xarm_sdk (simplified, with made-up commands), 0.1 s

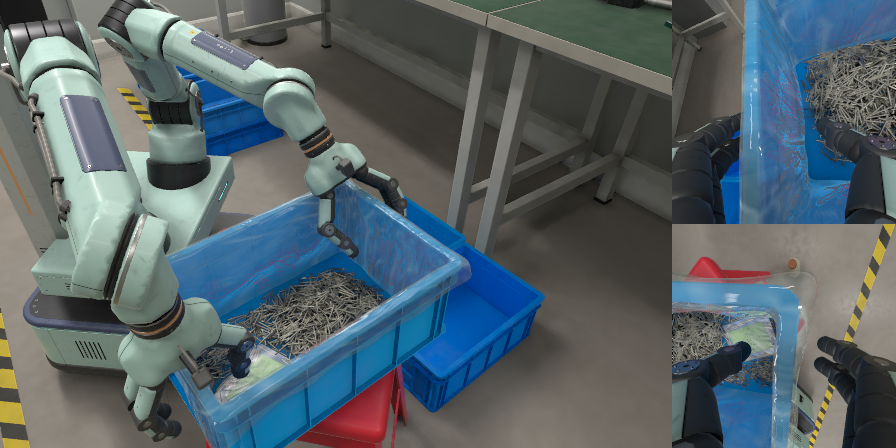R 405 -624 647, 6 13 -99, -72 -68 -14, 86, tips 0 -55 176, 15 53 178, -15 53 178. L 610 -254 635, 55 -23 -80, -70 -65 -30, 86, tips 0 55 176, 15 -54 178, -15 -53 178. Camera 624 -991 1248, -9 77 -63, 99 11 -1
right.set_servo_cartesian([404.8, -623.9, 647.4, -172.1, 3.0, -46.3])
right.set_gripper_position(480)
right.move_thumb(0.0, -55.1, 176.4)
right.move_index(15.2, 53.2, 178.0)
right.move_middle(-15.2, 53.4, 178.1)
left.set_servo_cartesian([610.2, -253.6, 634.6, -159.7, -31.2, -58.2])
left.set_gripper_position(479)
left.move_thumb(0.0, 54.8, 176.2)
left.move_index(15.2, -54.0, 177.6)
left.move_middle(-15.2, -53.2, 177.9)

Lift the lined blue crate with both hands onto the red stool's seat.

right.set_servo_cartesian([404.8, -623.5, 647.5, -172.1, 3.0, -46.2])
right.set_gripper_position(483)
right.move_thumb(0.0, -55.3, 176.3)
right.move_index(15.2, 53.6, 177.6)
right.move_middle(-15.2, 53.8, 177.7)
left.set_servo_cartesian([610.3, -253.3, 634.4, -159.7, -31.1, -58.1])
left.set_gripper_position(482)
left.move_thumb(0.0, 55.3, 176.1)
left.move_index(15.2, -54.3, 177.4)
left.move_middle(-15.2, -54.4, 178.3)
